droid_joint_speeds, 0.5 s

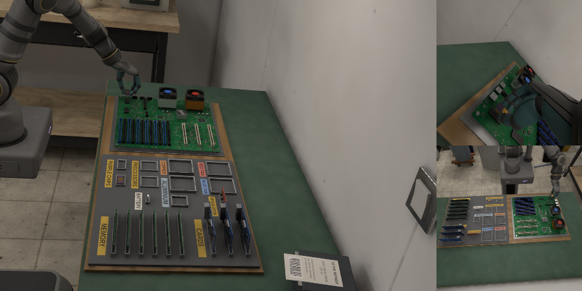R joints 0 21 53 119 -72 45 100, 399 270 59, 0 0 -100, 100 1 0, 10, tips 13 28 104, 21 50 106, 6 51 105. Torso joints 543. Base. Camera 411 -1322 798, 17 85 -49, 98 -12 13

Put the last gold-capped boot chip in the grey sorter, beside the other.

[0.38, -0.37, -0.01, 0.32, 0.16, -0.43, -0.22, 1.00, -0.002, -0.009, 0.005, 0.001, 0.006, 0.004, 0.000, 0.005, 0.004, 0.000, 0.000, 0.000, 0.000]
